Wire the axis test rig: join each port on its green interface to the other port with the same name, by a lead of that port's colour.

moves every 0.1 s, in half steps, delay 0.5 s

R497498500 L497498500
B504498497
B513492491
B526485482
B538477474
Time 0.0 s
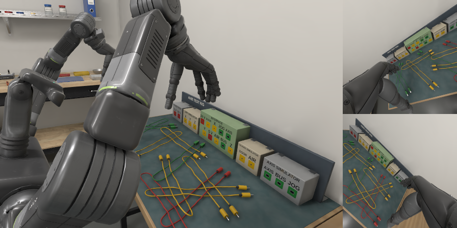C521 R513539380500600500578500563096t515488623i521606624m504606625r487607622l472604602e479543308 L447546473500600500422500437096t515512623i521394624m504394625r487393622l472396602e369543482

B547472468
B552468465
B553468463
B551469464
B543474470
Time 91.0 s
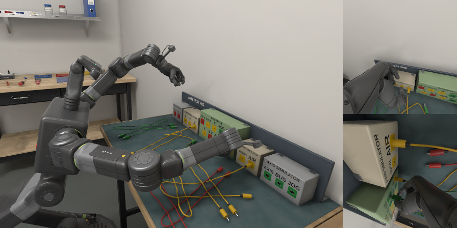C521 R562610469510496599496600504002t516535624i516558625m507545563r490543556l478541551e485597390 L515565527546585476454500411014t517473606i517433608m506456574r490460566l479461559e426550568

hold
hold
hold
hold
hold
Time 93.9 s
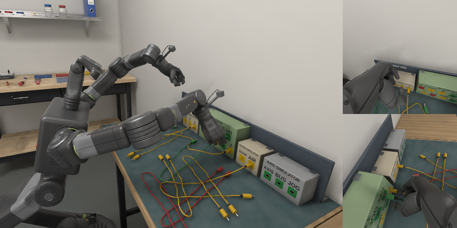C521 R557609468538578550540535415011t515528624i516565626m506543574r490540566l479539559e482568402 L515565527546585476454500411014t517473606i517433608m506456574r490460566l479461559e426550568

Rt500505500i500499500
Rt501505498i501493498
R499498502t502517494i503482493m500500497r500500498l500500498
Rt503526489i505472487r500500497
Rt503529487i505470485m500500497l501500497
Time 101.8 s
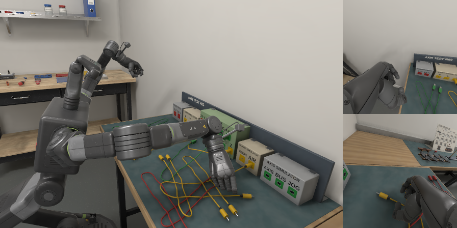C521 R558624404537593498496500400015t517525607i518567608m506543574r490540566l478540559e477571386 L453565576543587477453500412014t517473606i517433608m506456574r490460566l479461559e374571605

hold
Rr500500499
hold
hold
hold
L498498499
L500498497
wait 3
R521506499
R546516500
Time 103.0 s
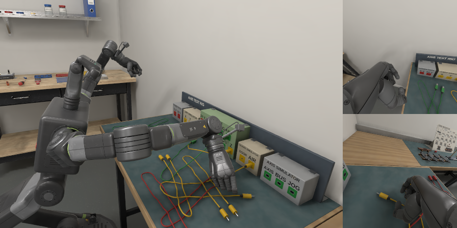C521 R558624404537593498496500400013t517527606i517567608m506543574r490540566l478540559e477572386 L451565578543588477454500411014t517473606i517433608m506456574r490460566l479461559e372573606

R558534500501500498500e535536540
R553544500e530546533
R532546497
R515534497
R502518497
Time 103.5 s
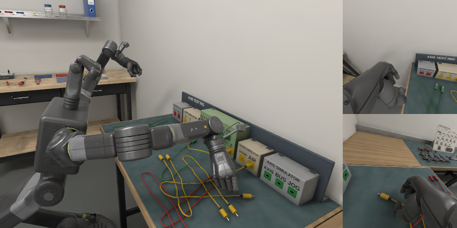C521 R560625404537593498496500400013t517527606i517567608m506543574r490540566l478540559e477572386 L451565577543588477454500411014t517473606i517433608m506456574r490460566l479461559e372573606

R498506499
hold
Rt500502500i500498500
Rt500505500i500495500
hold
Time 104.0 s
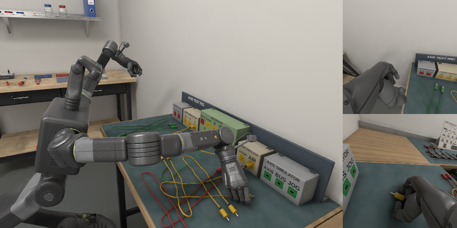C521 R570634404537593499496500400013t517527606i517567607m506543574r490540566l478540559e483581393 L452565577543588477454500411014t517473606i517433608m506456574r490460566l479461559e373573606

Ri500496501
Ri501496501
Ri501495501
Rt500502500i501495500
Rt500499500i500500499
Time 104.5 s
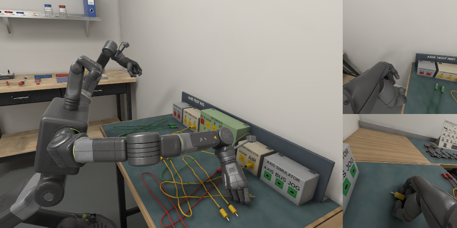C521 R570634404538593499496500400009t518530606i518564607m506543574r490540566l478540559e483581393 L452565578543588477454500411014t517473606i517433608m506456574r490460566l479461559e373573606

Rt500505498i500495497m500500499r500500499l501500499
Rt501510495i501490494m500500497r500500497l501500498
Rt502514494i503487493l501500497
Rm500500497r500500497
Rt502513494i501486493m500500497r500500497l500500498
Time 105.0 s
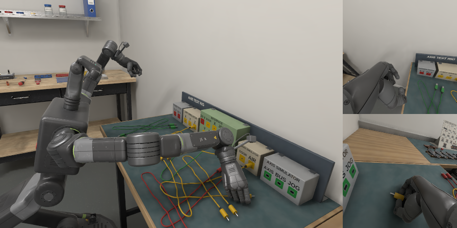C521 R569634404538593498496500400004t518532606i519559608m506543574r490540566l478540559e483581393 L452565578543588477454500411014t517473606i517433608m506456574r490460566l479461559e373573606

Rt502514493m500500497r500500497l500500498
Rm500500497r500500497l500500498
hold
Rm500500497r500501497l500501498
R498490499
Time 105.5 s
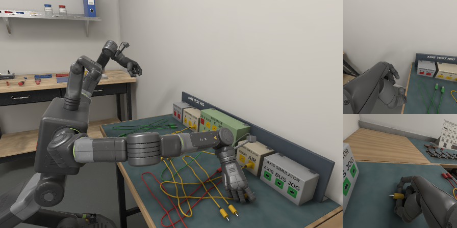C521 R570634404538593499496500400000t517535605i527557606m506543570r490540562l479540556e483581393 L452565578543588477454500411014t517473606i517433608m506456574r490460566l479461559e373573606

R498470499
R495440506t502512494i502488494m500501498r500501499l500501498
R488412519500496500500t502507497i502492496m500501498r500501499
R476410544500490500500t501505498i501494497e490458510
R463428578500484500500m500501499r499501499e489456514
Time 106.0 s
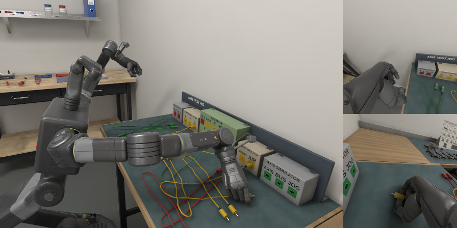C521 R570634404538593499496500400001t518535605i518558607m507543566r490540558l479540553e483581393 L452565578543588477454500411014t517473606i517433608m506456574r490460566l479461559e373573606

R451454606500480500500e493462520
R445480617499478502500r499501499e499476524
R444492621500478500500t501507496i501492496e502482530
R443500620500476500500t501506497i501493497e506486535
R444500621502476501500r500501500e505486539
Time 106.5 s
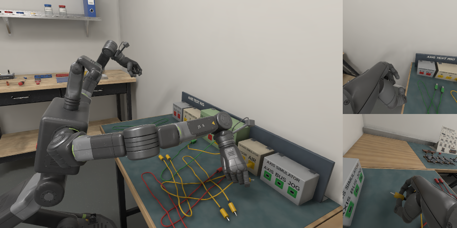C521 R567619410538593500500500400002t518534606i518559608m507544563r490542557l478542551e482575394 L452565577543588477454500411014t517473606i517433608m506456574r490460566l479461559e372573606

R443496623502474501500e508486549
R442504622500476503500e509490557
R443508623499476502500e510494563
R450520618499478502500e511498571
R459532612502480501500e512508573
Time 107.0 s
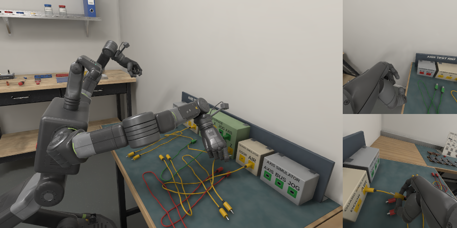C521 R554615439537593507519499402003t518534606i518559608m506545563r489543556l478542551e481569399 L452565578543588477454500411014t517473606i517433608m506456574r490460566l479461559e372573606

R483542598502484501500e514520574
R514542577502488501500e515528569
R537534554
R541524532i501492495
R528516516t502508497i502491495
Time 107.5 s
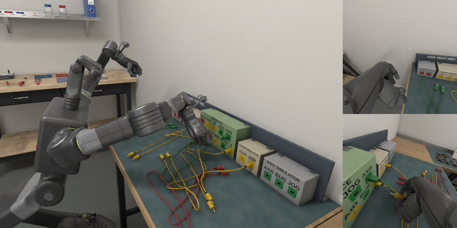C521 R542617466534593513536499407003t518534606i518559608m506545563r490543556l478542551e483566413 L452565578543588477454500411014t517473606i517433608m506456574r490460566l479461559e372573606

R516504505t501505498i501493496
hold
hold
hold
hold
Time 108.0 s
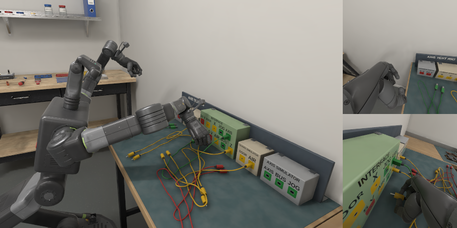C521 R545626484532593516544500410003t518534606i518559608m506545563r490543556l478542551e486572428 L452565578543588477454500411014t517473606i517433608m506456574r490460566l479461559e372573606

hold
hold
hold
hold
hold
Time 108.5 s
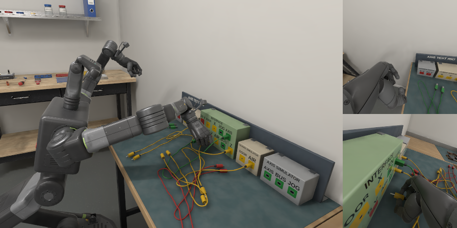C521 R547627485533593516544500410003t518534606i518559608m506545563r490543556l478542551e486573430 L452565578543588477454500411014t517473606i517433608m506456574r490460566l479461559e372573606

hold
R500498497
hold
hold
R506498499
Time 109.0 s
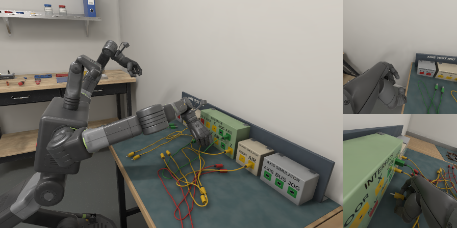C521 R547627485533593516544500410003t518534606i518559608m506545563r490543556l478542551e486573430 L452565578543588477454500411014t517473606i517433608m506456574r490460566l479461559e372573606

R513498503
R516498505500498497500
R516498505
R514498505
R512498504
R511498506
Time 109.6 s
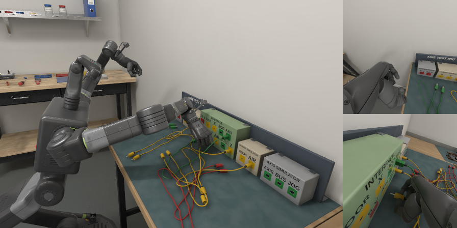C521 R548627485533593516544500410003t518534606i518559608m506545563r490543556l478542551e486573430 L452565578543588477454500411014t517473606i517433608m506456574r490460566l479461559e372573606

R512498504
hold
hold
Rt502507497i502492496
Rt502509496i502490495
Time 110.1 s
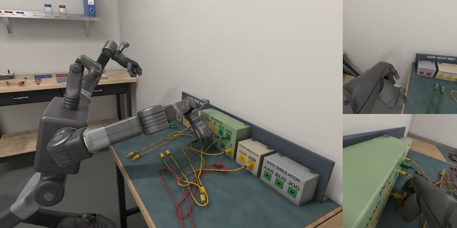C521 R552627487533593516545499411003t518534606i518559608m506545563r490543556l478542551e486574433 L452565578543588477454500411014t517473606i517433608m506456574r490460566l479461559e372573606

Rt502510495i502489493
Rt502512495i502488493
Rt502513494i503487492
Ri503486492
Rt503513493
hold
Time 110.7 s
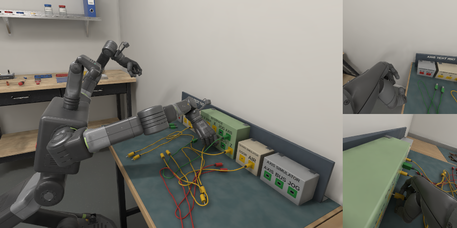C521 R553627487533593516545499411003t517534605i519559608m506545563r490543556l478542551e487575434 L452565578543588477454500411014t517473606i517433608m506456574r490460566l479461559e372573606

hold
R503498502500502500500t503520489i504481487
R506498505500504500500t504522486i505478484
R510498507t504523486i505477484
R510498507
R511498509
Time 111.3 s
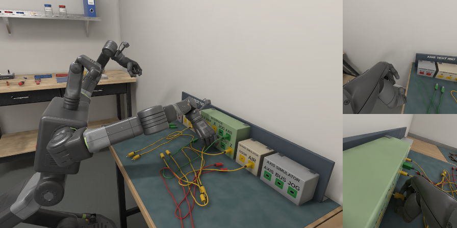C521 R553627488534593516545499411002t517535605i518558607m506545563r490543556l478542551e487575434 L452565578543588477454500411014t517473606i517433608m506456574r490460566l479461559e372573606

R510498510
R511500511
R510500510
R510498510
hold
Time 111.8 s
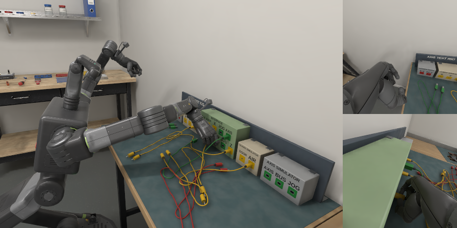C521 R555627489534593515543499410001t516535605i519558607m506545563r490543556l478542551e486576437 L451565578543587477454500411014t517473606i517433608m506456574r490460566l479461559e372573606

hold
hold
hold
hold
hold
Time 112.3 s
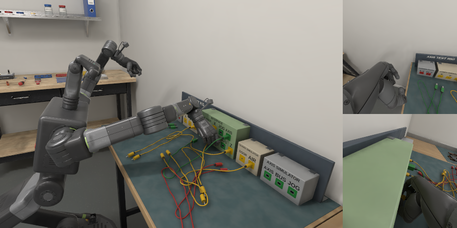C521 R556627489534593515542499409001t515536605i518558607m506545563r490543556l478542551e486577440 L451565577543587477453500411014t517473606i517433608m506456574r490460566l479461559e372573606

R503498502
R501498496t505517490i504481489
R499496494t501506497i501493497
R498496496502500501500t499500500i500500501
Rt499499500i500501500
Rt500498499i500501499
R498500496t500497500i500501499
R496496495t500495501i500503499
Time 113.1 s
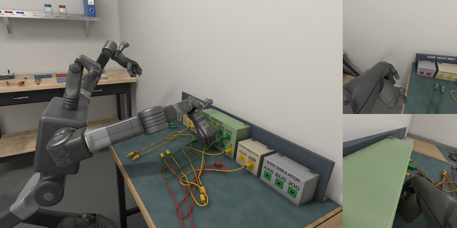C521 R556627489534593515543499410001t515535605i518558608m506545563r490543556l478542551e486577439 L451565578543588477454500411014t517473606i517433608m506456574r490460566l479461559e372573606

R490484493t500496501e495484496
R483470489i500503500m500499502r500499502l500499501
R467462480t501498500i499504500m500499506r500498503l500499504
R455462473t502498500m500498507r501497505l500499503
R452468471m500499507r500499506l501499505
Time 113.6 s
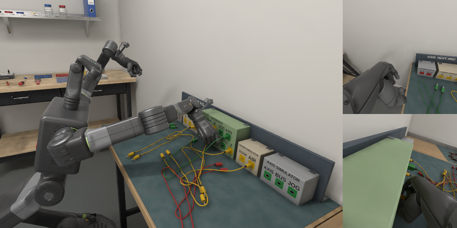C521 R556627489534593516543500410006t515532605i518561608m506545563r490543556l478542551e487577438 L452565578543588477454500411014t517473606i517433608m506456574r490460566l479461559e372573606

R457476474m500500506
R472486484r500500504l500500503
Rt501500500l500500502
R497498498r500500502
Rr500500501
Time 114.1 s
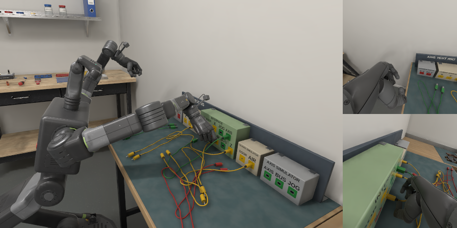C521 R549620485534593516543500410012t516528606i517567607m506543569r490540560l478540554e485571432 L451565578543587477454500411014t517473606i517433608m506456574r490460566l479461559e372573606

Rl501500501
hold
hold
R485478491l500499501
R471456482
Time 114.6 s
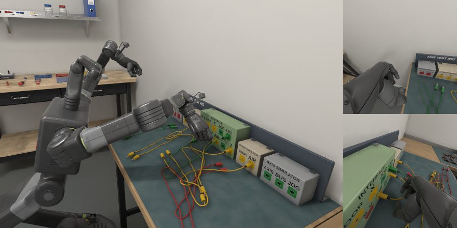C521 R545618483534593516543500410013t517527606i517567607m506544574r490540566l478540558e485568427 L452565578543588477454500411014t517473606i517433608m506456574r490460566l479461559e372573606

R463440476e484464475
R466446479
R478466486
R489486494
hold
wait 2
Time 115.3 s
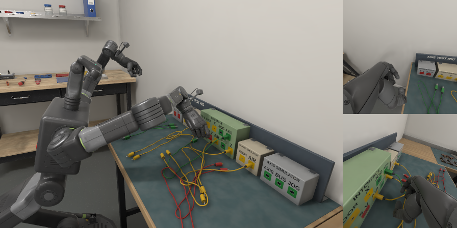C521 R541613481534593516543500410013t517527606i517567607m506544574r490540566l479539560e483564423 L452565578543588477454500411014t517473606i517433608m506456574r490460566l479461559e372573606

B499497502
B497489508
B493478517
B489465526
B486454533
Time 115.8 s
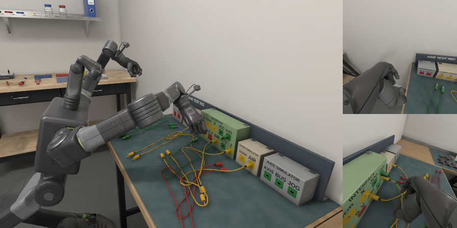C521 R538608479534593516543500410013t517527606i517567607m506544574r490540566l479539560e482562422 L452565578543588477454500411014t517473606i517433608m506456574r490460566l479461559e372573606

B484445539
B482439544
B482435547
B482434548
B482434548
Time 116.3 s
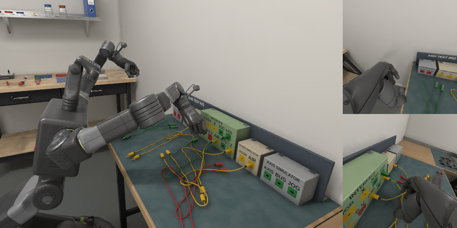C521 R537608479533593517546500411013t517527606i517567607m506544574r490540566l479539560e484562417 L447566574544587479457499410014t517473606i517433608m506456574r490460566l479461559e367572597

B482438545
B483443542
B486452535
B488461529
B492474519
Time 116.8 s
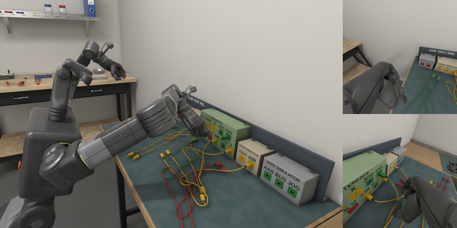C521 R536607471530593522560500420013t517527606i517567607m506544574r490540566l479539560e493562404 L433565551546587486472500404014t517473606i517433608m506456574r490460566l479461559e350573563

B496486511
hold
hold
hold
hold
